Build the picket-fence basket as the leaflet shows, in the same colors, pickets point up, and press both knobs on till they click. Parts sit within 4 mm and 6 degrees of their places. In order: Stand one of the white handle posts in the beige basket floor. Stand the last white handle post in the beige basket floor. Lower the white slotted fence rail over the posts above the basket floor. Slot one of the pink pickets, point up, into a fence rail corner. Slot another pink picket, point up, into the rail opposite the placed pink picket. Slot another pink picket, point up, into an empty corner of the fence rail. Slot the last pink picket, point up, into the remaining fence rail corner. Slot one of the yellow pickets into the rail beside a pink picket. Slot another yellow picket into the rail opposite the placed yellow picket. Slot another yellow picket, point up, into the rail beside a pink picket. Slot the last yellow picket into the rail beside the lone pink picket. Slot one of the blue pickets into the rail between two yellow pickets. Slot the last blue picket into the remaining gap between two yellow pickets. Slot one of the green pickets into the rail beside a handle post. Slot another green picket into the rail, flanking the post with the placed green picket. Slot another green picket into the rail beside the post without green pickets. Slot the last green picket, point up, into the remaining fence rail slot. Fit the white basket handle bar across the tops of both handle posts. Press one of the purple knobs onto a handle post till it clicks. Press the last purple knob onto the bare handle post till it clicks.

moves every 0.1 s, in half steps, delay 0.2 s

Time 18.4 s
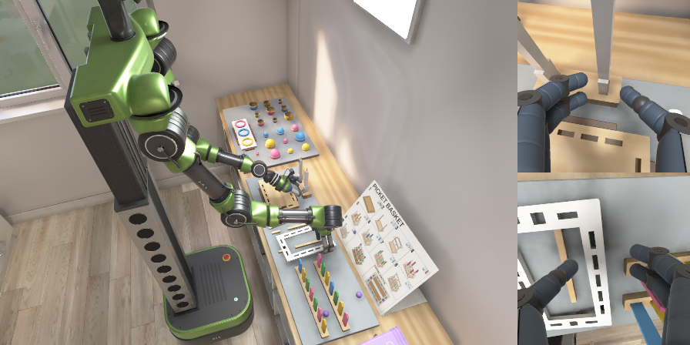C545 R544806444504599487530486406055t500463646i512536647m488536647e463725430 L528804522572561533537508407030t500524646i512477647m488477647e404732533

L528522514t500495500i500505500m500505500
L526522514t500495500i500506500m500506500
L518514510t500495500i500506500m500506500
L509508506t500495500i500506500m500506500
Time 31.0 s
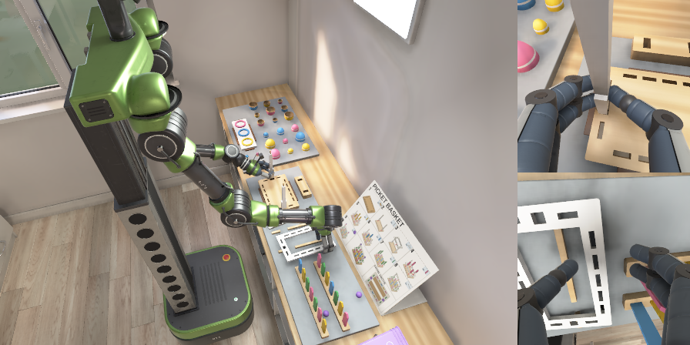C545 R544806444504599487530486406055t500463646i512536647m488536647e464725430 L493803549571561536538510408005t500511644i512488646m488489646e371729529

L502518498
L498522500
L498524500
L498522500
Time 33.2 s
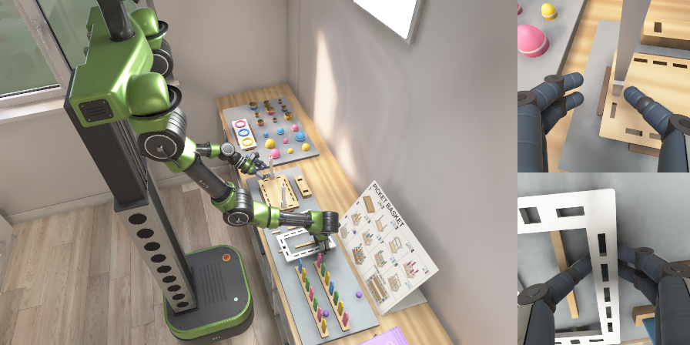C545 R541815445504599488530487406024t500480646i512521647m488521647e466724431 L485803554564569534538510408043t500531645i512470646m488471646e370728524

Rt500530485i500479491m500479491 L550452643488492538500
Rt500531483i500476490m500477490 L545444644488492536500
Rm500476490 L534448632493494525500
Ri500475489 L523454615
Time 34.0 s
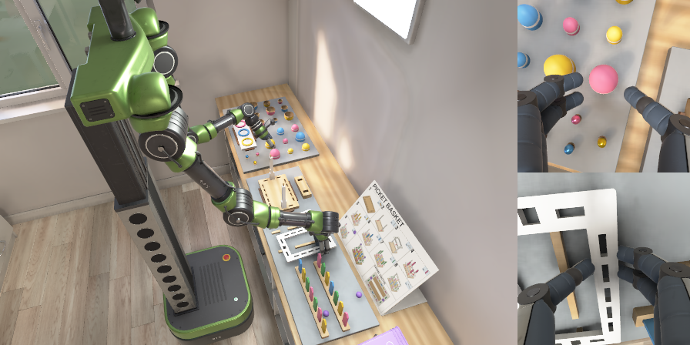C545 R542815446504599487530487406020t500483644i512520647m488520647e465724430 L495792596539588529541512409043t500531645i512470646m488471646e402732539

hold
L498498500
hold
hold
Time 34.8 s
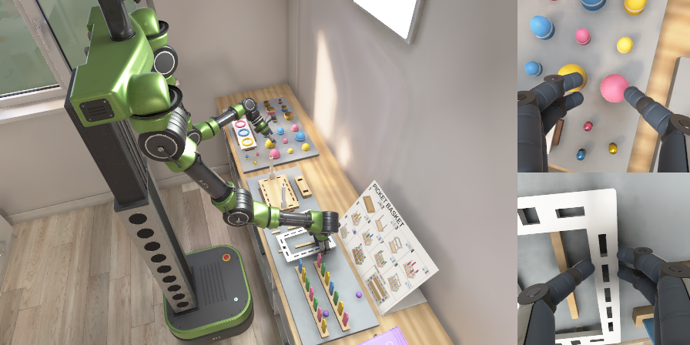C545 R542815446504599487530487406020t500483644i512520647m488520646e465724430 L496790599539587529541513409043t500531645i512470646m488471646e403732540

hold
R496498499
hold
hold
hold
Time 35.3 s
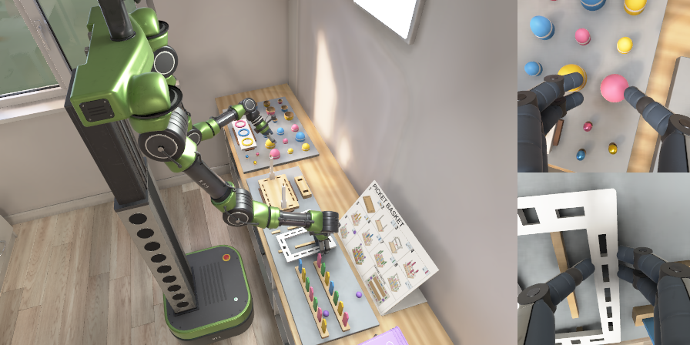C545 R542815446504599487530487406020t500483644i512520647m488520647e465724430 L496790599539587529541513409043t500531645i512470646m488471646e403732540

R498474498
R499448496
R499414494
R500392492
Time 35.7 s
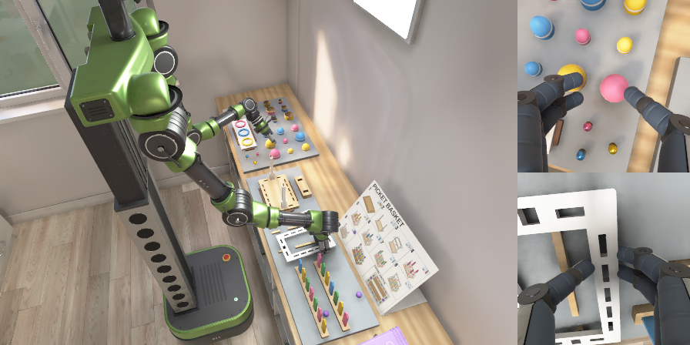C545 R542813445504599488530487406020t500483644i512520647m488520647e464724430 L496790599539587529541513409043t500531645i512470646m488471646e403732540

R500368492
R500352492
R494342501
R487344512502500500500t500528486
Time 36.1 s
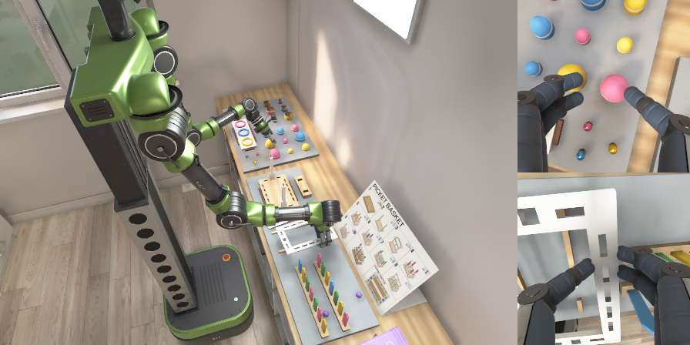C545 R542792444505599488530487406020t500483644i512520647m488520647e459727430 L496790599539587529541512409043t500531645i512470646m488471646e403732540

R474364527508504489500
R466392538519508475500
R458424544533514460500
R456446546546520448500
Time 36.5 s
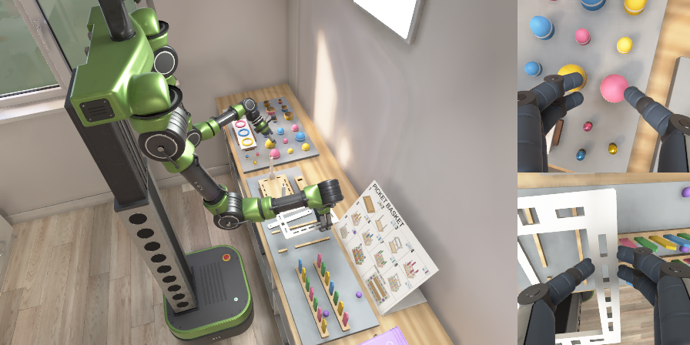C545 R539768448510599491528489405020t500483644i512520647m488520646e454728430 L496790599539587529541513409043t500531645i512470646m488471646e403732541

R455462548554526446500
R455472550560530449500
R456480552560534457500
R456486552558536465500
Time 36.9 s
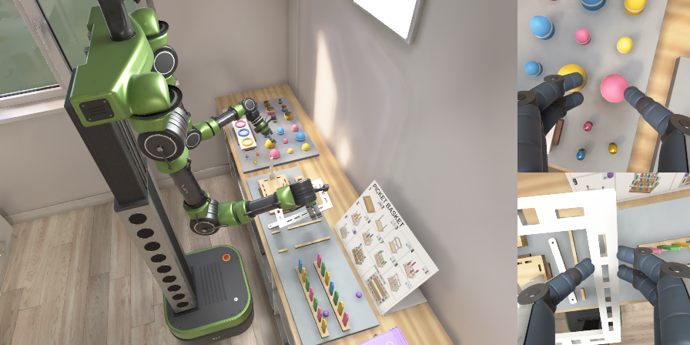C545 R533760457539591515515510402020t500483644i512520646m488520646e430733428 L496790599539587529541512409043t500531645i512470646m488471646e403732540

R458490553556536475500
R458494553553536480500
R459496551550536486500
R459496549545536489500
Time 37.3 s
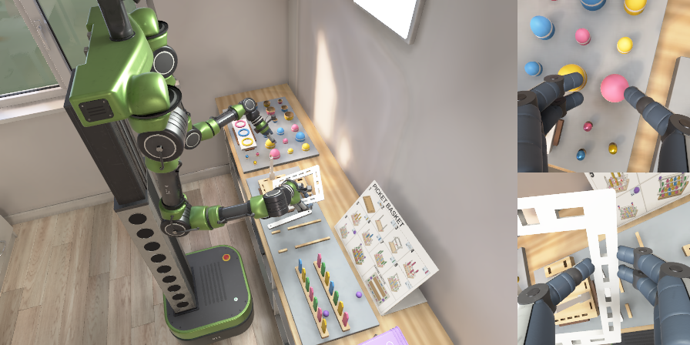C545 R526758466558575533499540409020t500483644i512520646m488520646e408731427 L496790599539587529541512409043t500531645i512470646m488471646e403732541

R462496547542534494500
R463496548539532498500
R464496548536530501500
R464494548532530505500
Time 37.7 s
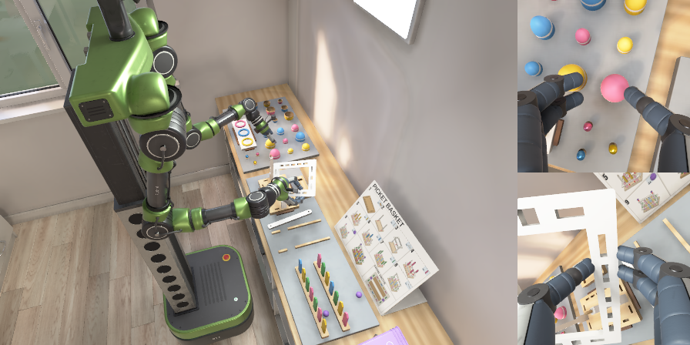C545 R520757475568563537484562423020t500483644i512520646m488520647e396728421 L496790599539587529541512409043t500531645i512470646m488471646e403732541

R464492548529528508500
R464492548526528512500
R463494549523526517500
R461496549520526523500
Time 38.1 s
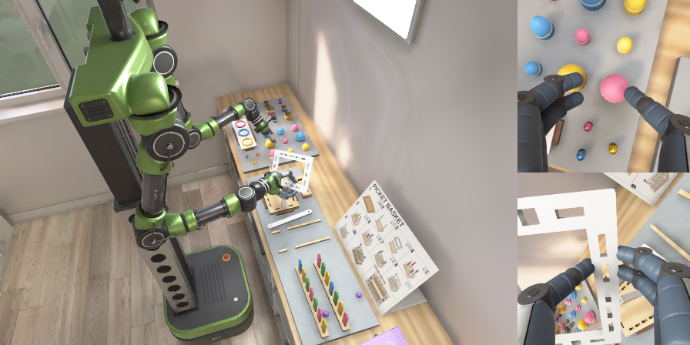C545 R515756482572559536472572437020t500483644i512520646m488520647e394726413 L496790599539587529541512409043t500531645i512470646m488471646e404732541

R461496549517524528500
R461496549514524531500
R461498549509524535500
R459500549506524540500
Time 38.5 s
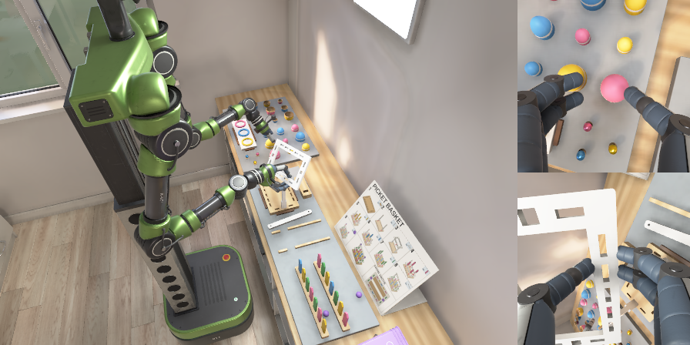C545 R509756491569565533454574451020t500483644i512520646m488520647e399726404 L496790599539587529541512409043t500531645i512470646m488471646e404732541

R459500549503522544500
R459500549502522547500
R459502549498520551500
R459504551495520554500
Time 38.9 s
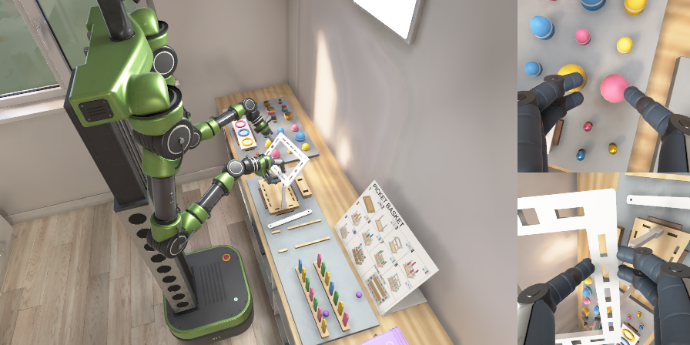C545 R502756500554580526429560463020t500483644i512520646m488520647e412729407 L496790599539587529541513409043t500531645i512470646m488471646e404732541

R458510553490518557500t500527487i500474488m500474488
R461520551483516562500
R466534546476514566500
R474546537470512567500
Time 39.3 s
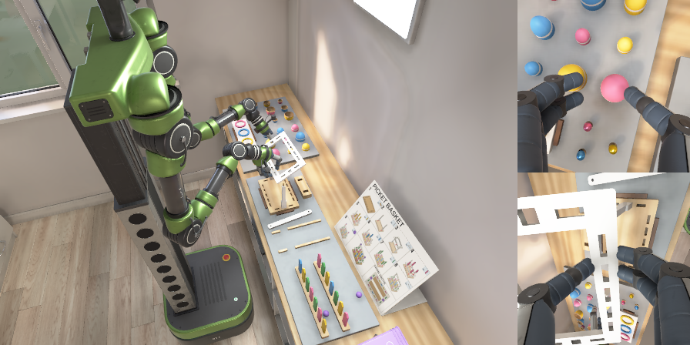C545 R494759509528594517410532470020t500482645i512520646m488520646e421732421 L496790599539587529541512409043t500531645i512470646m488471646e403732541

R483548523475510552500
R492544511483506533500
R496530501
hold
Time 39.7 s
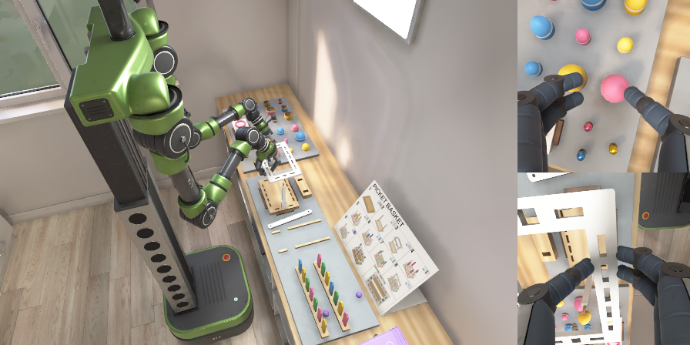C545 R490767514497600502404497473020t500482645i512519646m488519646e431732437 L496790599539588529541512409043t500531645i512470646m488471646e403732541

hold
R498500498500500500500
hold
hold
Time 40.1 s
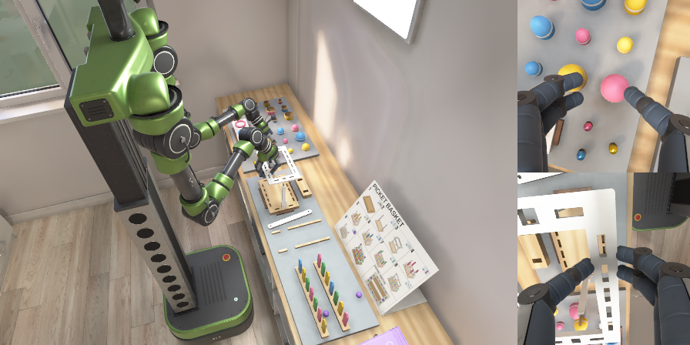C545 R490769514494600501404495473020t500482645i512519646m488519646e431732437 L496790599539587529541512409043t500531645i512470646m488471646e403732541

R495506493501500496500
R492514488501502494500
R490522488
R493524492
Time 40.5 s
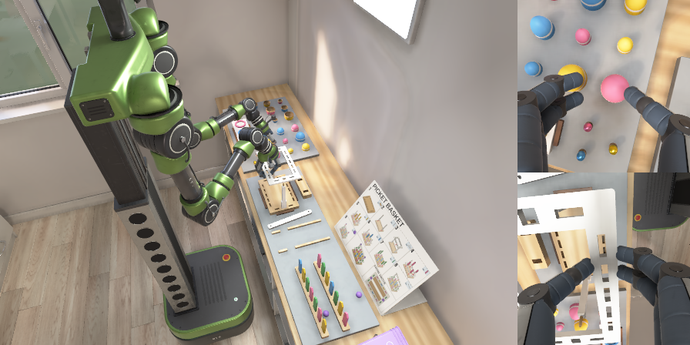C545 R490770513495600501404496474020t500482645i512519646m488519646e431732436 L496790599539588529541512409043t500531645i512470646m488471646e403732541

R497526495
R498526498
R500524498
R498522498
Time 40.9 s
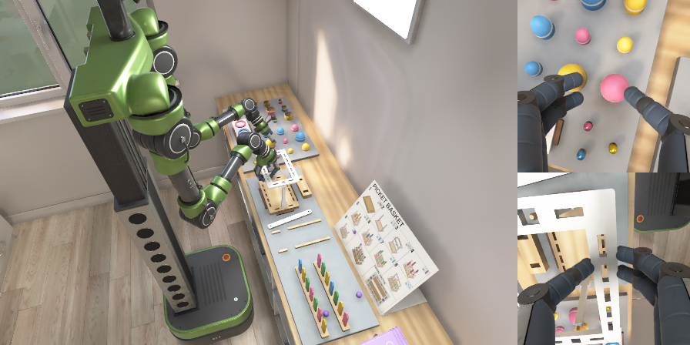C545 R489774512497600501403497474020t500482645i512519646m488519646e430732435 L496790599539587529541512409043t500531645i512470646m488471646e403732541

R498518498
R498516498
R498516498
R498514498
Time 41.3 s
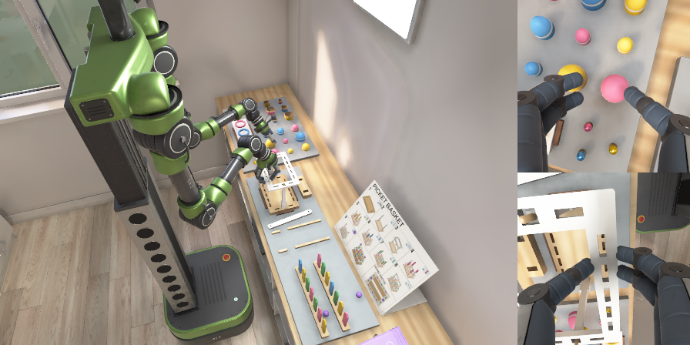C545 R489778512496600501403497474020t500482645i512519646m488519646e429732434 L496790599539587529541512409043t500531645i512470646m488471646e403732541

R498510500
hold
hold
R498498498
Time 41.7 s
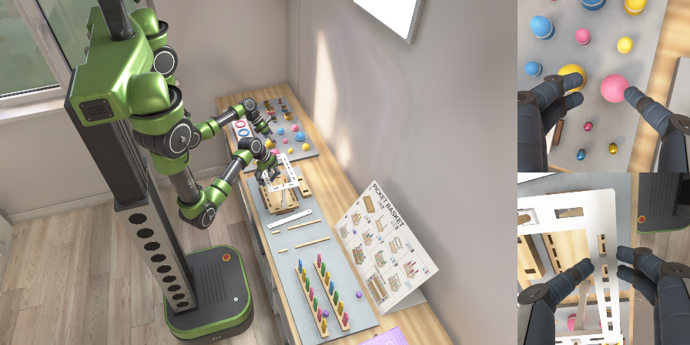C545 R489780512496600501403497474020t500482645i512519646m488519646e429732434 L496790599539587529541512409043t500531645i512470646m488471646e403732541

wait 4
R499500496
hold
hold
hold
R498514498
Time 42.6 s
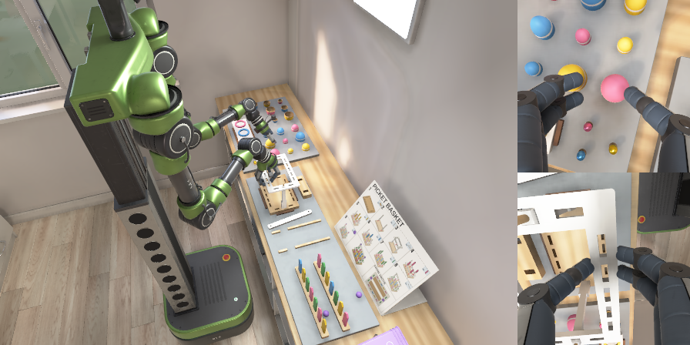C545 R489780512497600501403497474020t500482645i512519646m488519646e429732434 L496790599539587529541512409043t500531645i512470646m488471646e403732541

R498530498
R498550498
R498560498
R498568498
R498568498
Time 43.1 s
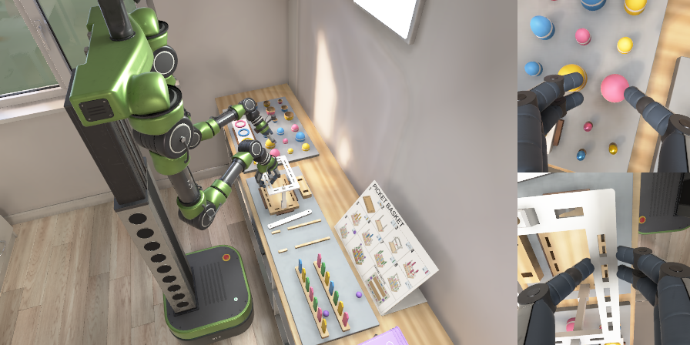C545 R489784512496600501403497474020t500482645i512519646m488519646e429732434 L496790599539587529541512409043t500531645i512470646m488471646e403732541

R498564500
R498556500
R498544500
R498530498
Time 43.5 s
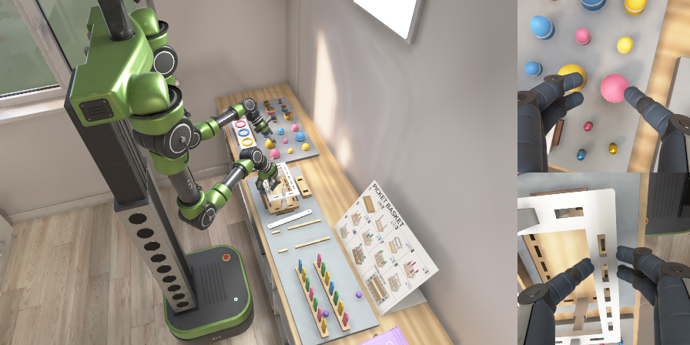C545 R489796512496600501403497474020t500482645i512519646m488519646e429732434 L496790599539587529541512409043t500531645i512470646m488471646e403732541

R498516498
R498506498
hold
hold
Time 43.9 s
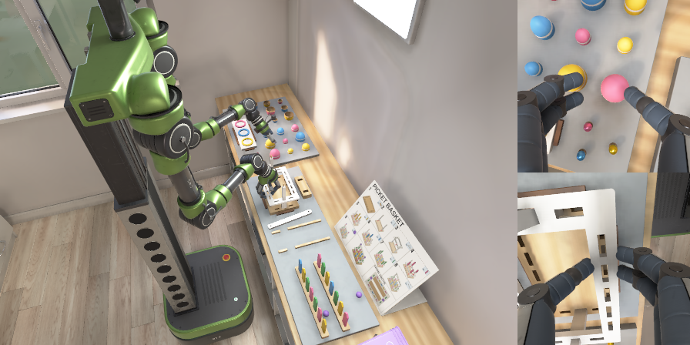C545 R489802512496600501403497474020t500482645i512519646m488519646e429732434 L496790599539587529541512409043t500531645i512470646m488471646e403732541

Rt500521491i500481492m500480492
R498500498t500507498i500493498m500493498
R498502498t500499500i500501500m500501500
Rt500498500i500502500m500502500
Rt500498500i500503500m500503500
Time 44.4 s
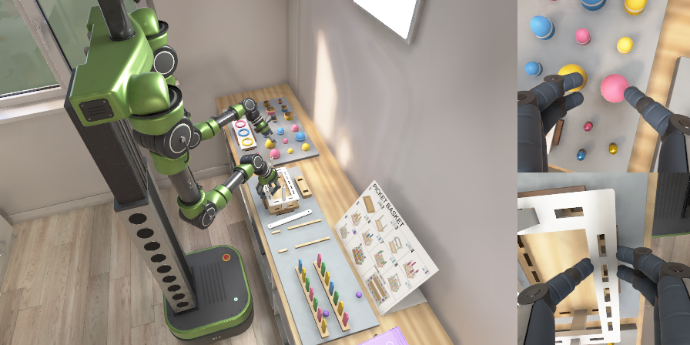C545 R489803512497600501403497474022t500481645i512520646m488520646e429732434 L496790599539587529541512409043t500531645i512470646m488471646e403732541

R498494498t500497500i500504500m500504500
R498474498t500489500i500509500m500509500
R498446500502500498500t500491500i500507500m500507500
R498418498508498491500
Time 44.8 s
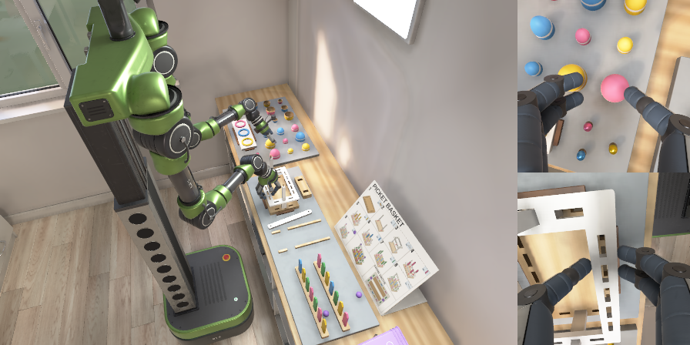C545 R489803512497600501403497474028t500478645i512523646m488523647e429732434 L496790599539587529541512409043t500531645i512470646m488471646e403732541

R497402493514498481500
R500394482527496461500
R504394470536496444500
R513404446542494435500
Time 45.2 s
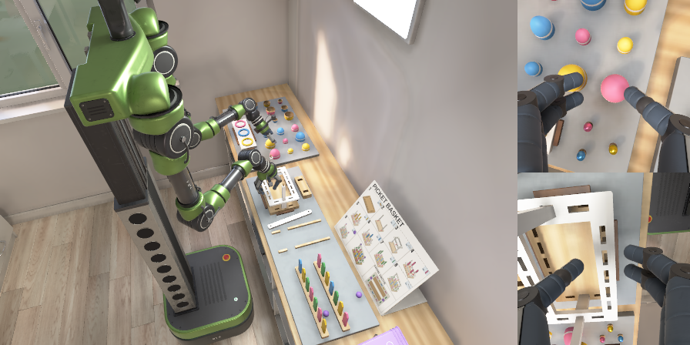C545 R489789512503600506404505473043t500469645i512530646m488530647e425733428 L496790599539587529541512409043t500531645i512470646m488471646e403732541

R525420428540494435500
R535444411531492441500
R542466405523492450500
R548484406515492458500
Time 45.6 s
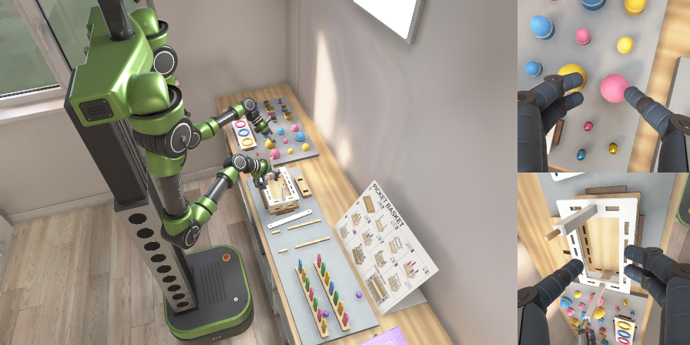C545 R493774504537589528413543476043t500469645i512530646m488530647e413729407 L496790599539587529541512409043t500531645i512470646m488471646e403732541

R550492406509492465500
R551498411504492472500
R551502415500494480500
R553508415496494489500
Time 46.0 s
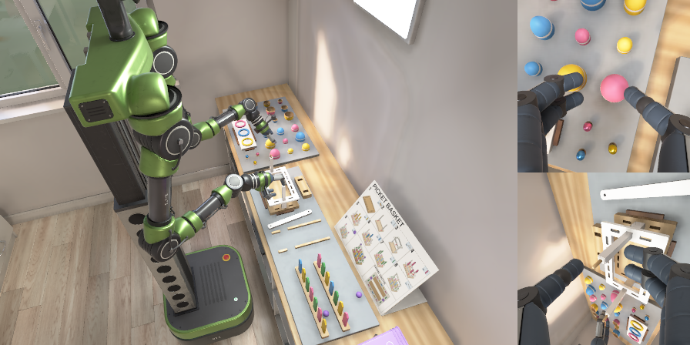C545 R502770488555575537427565478043t500469645i512530646m488530647e399725402 L496790599539587529541512409043t500531645i512470646m488471646e404732541

R557510414491494496500
R558510418487494503500
R555510422484496509500
R551514423482496519500
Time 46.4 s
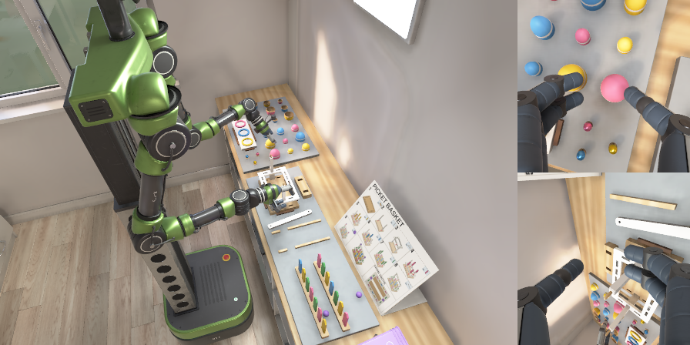C545 R510771476558572538432569474043t500469645i512530646m488530647e392725410 L496790599539587529541512409043t500531645i512470646m488471646e404732541

R550518418479498524500
R551518415475498532500
R551518411472502537500
R552518407470506545500
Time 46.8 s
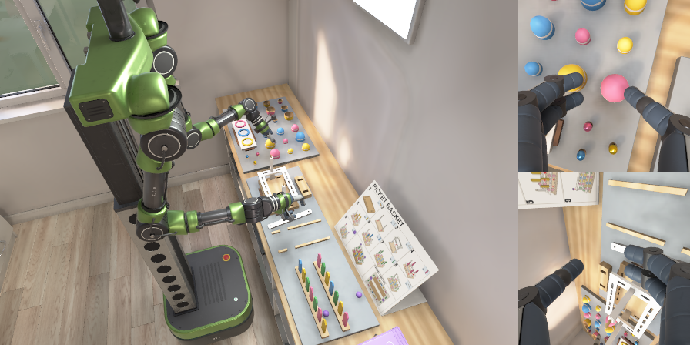C545 R521774461550581532427559465043t500469645i512530646m488530647e397728424 L496790599539587529541512409043t500531645i512470646m488471646e404732541

R551518402467512548500
R551520400466518554500
R550524398465526560500
R544532405467530559500
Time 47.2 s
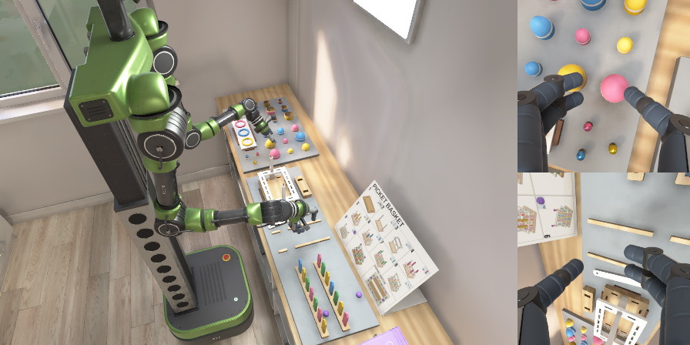C545 R529777446528595516414532460043t500469645i512530646m488530647e415732428 L496790599539587529541512409043t500531645i512470646m488471646e404732541

R538544418472528554500
R527548440482520539500
R516548464489512522500
R506534483
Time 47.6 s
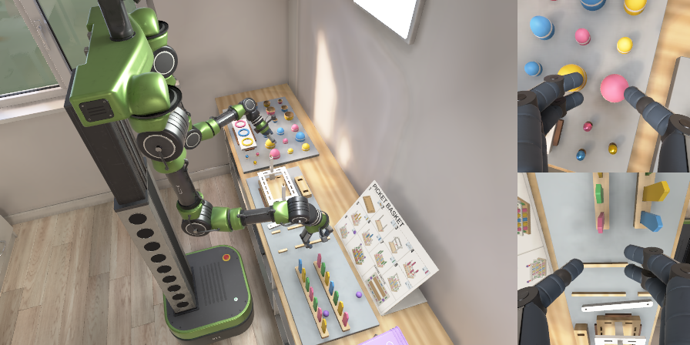C545 R536784430496600497404495472043t500469645i512530646m488530647e437732428 L496790599539587529541512409043t500531645i512470646m488471646e403732541

R499520494
hold
hold
hold
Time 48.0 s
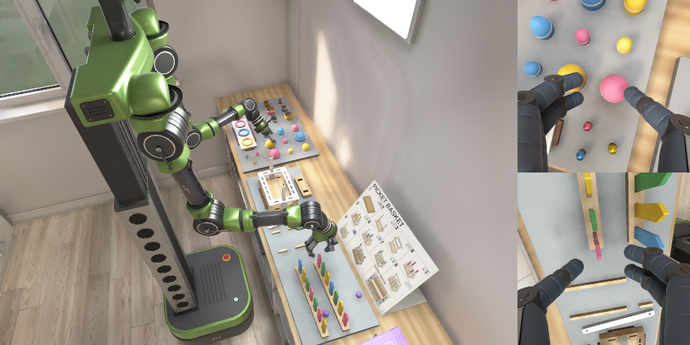C545 R538789426489599494404488475043t500469645i512530646m488530647e440732428 L496790599539587529541513409043t500531645i512470646m488471646e403732540

hold
hold
hold
R498498502
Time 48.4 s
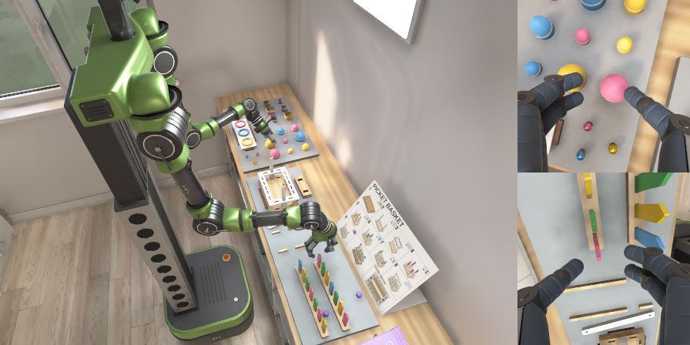C545 R538790426490599494404488475043t500469645i512530646m488530647e440732428 L496790599539587529541513409043t500531645i512470646m488471646e403732541

hold
hold
hold
R502516498500498500500t500505500i500495500m500495500
R504532499
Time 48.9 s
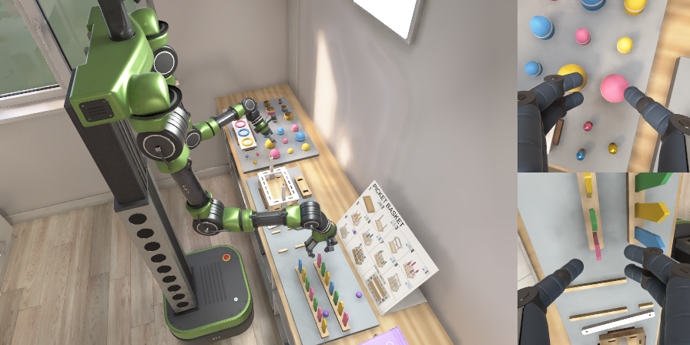C545 R537790427490599494404488475043t500469645i512530646m488530647e440732428 L496790599539587529541512409043t500531645i512470646m488471646e403732541

R504544499t500505500m500495500
R500544498t500505500i500495500m500495500
R498536498t500505500i500495500m500495500
R498526500t500505500m500495500
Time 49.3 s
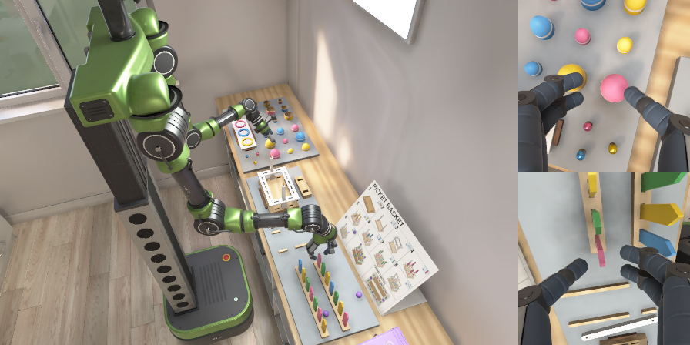C545 R538795427490599494404488474034t500474645i512525646m488525647e441731428 L496790599539587529541512409043t500531645i512470646m488471646e403732541

R498514500t500505500i500495500m500495500
Rt500505500i500496500m500495500
Rt500505500i500496500m500495500
Rt500505500i500496500m500495500
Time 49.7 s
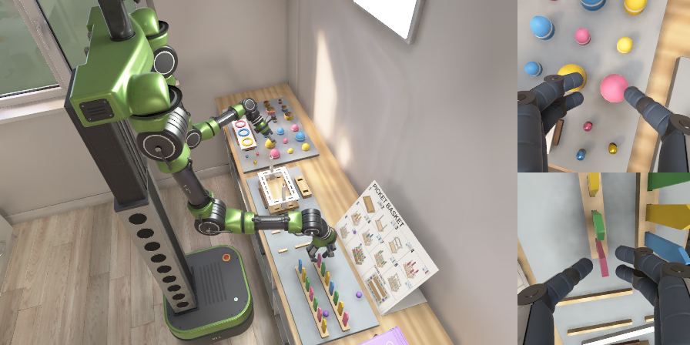C545 R538799426490599494404488474022t500480645i512520646m488519647e441731427 L496790599539587529541513409043t500531645i512470646m488471646e403732541

Rt500505500i500496500m500495500
Rt500505500i500496500m500495500
Rt500505500i500495500m500495500
Rt500505500i500495500m500495500
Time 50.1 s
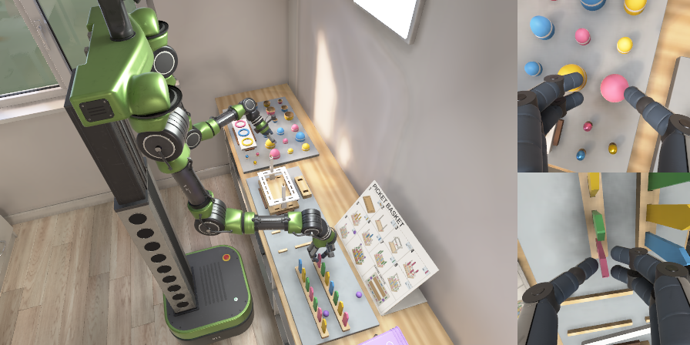C545 R538799426490599494404488474011t500486645i512515646m488514647e441731427 L496790599539587529541512409043t500531645i512470646m488471646e403732541

Rt500505500i500495500m500495500
Rt500501500i500495500m500497500
Rt500503499i500498499m500498499
Rt500507497i500496498m500495498
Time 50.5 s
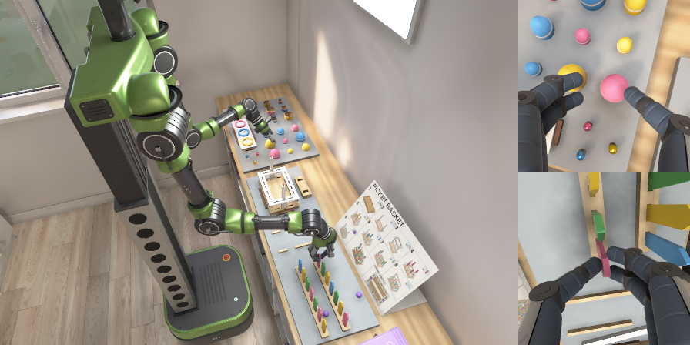C545 R538799426490599494404488474003t500490646i512511647m488510647e441731427 L496790599539587529541512409043t500531645i512470646m488471646e403732541

Rt500511494i500494496m500492496
Rt500511494i500493496
R498486500t500511495i500492497m500491496
R498464500
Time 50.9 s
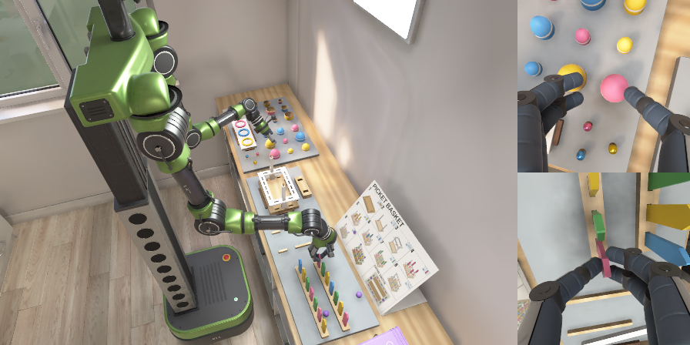C545 R538800426490599494404488474001t500492645i512511646m488509647e441731427 L496790599539587529541513409043t500531645i512470646m488471646e403732541

R498434500t500510496
R500408500
R498388502502498490500
R497380505508492473500
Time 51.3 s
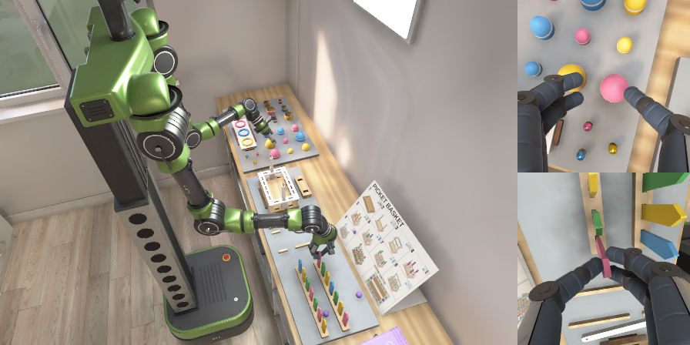C545 R538791427490599494404489474001t500491645i512511646m488509647e441731428 L496790599539587529541513409043t500531645i512470646m488471646e403732541

R495380513514488452500
R497384526517482436500
R500404549523480431500
R505440583526476432500
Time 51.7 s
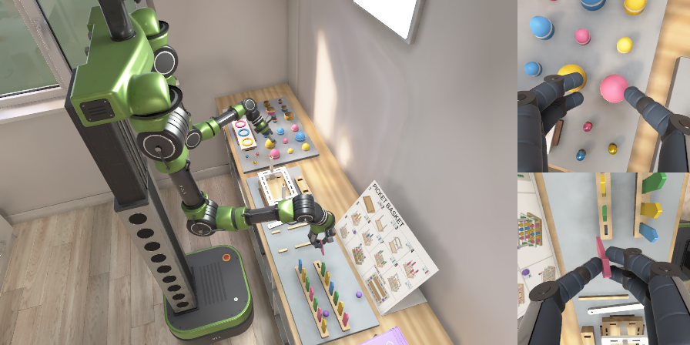C545 R539774428507600498405506470001t500491645i512510646m488509647e435732427 L496790599539587529541513409043t500531645i512470646m488471646e403732541

R506474609529476439500
R498500626530478445500
R489508629530486453500
R479510628531492458500
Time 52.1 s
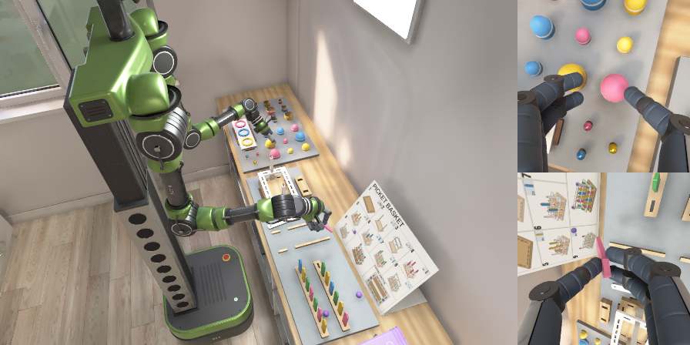C545 R540763442542589515419545462001t500491645i512510646m488509647e418732428 L496790599539587529541512409043t500531645i512470646m488471646e403732541

R473508621530500465500
R469506610526504473500
R469504602522506482500
R468504606521508488500
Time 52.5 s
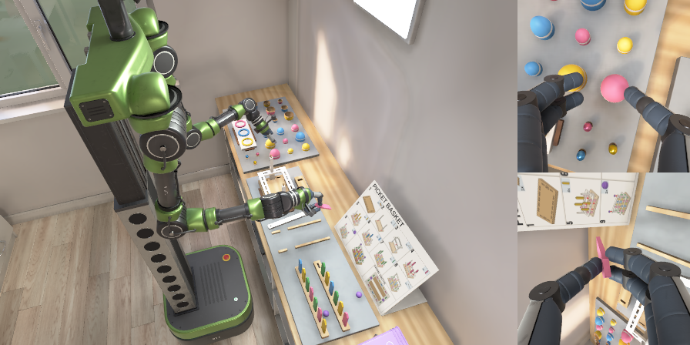C545 R538764464561573531435568468001t500491645i512510646m488509647e409731425 L496790599539587529541513409043t500531645i512470646m488471646e403732541

R466504615519510496500
R464502615516512501500
R465502607510512510500
R465502601507514518500
